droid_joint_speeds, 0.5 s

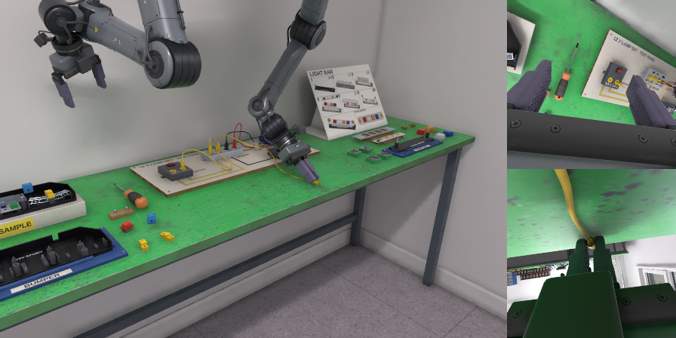R joints 39 16 -124 63 -71 0 124, 59 -255 818, -70 -32 -64, 42 -91 0, 10. L joints -26 -10 27 139 74 -115 113, 216 366 1098, 36 -19 -91, 45 -82 35, 94. Torso joints 674. Base. Camera -950 412 1320, 84 -39 -37, -41 -91 2

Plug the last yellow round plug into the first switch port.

[0.18, 0.30, 0.15, 0.56, 0.02, 0.06, 0.04, 1.00, 0.00, 0.00, 0.00, 0.00, 0.00, 0.00, 0.00, 0.00, 0.001, 0.000, 0.000, 0.000]
